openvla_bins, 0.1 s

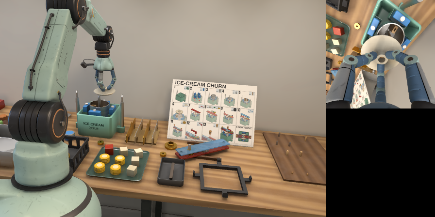R -279 -100 1333, -5 92 39, 14 -38 92, 21, tips 0 -17 146, 18 10 146, -16 10 146. Base. Camera 679, 5 -92 -39

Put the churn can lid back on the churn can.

122 129 133 128 128 128 13 128 128 128 128 128 128 128 128 128 128 128 128
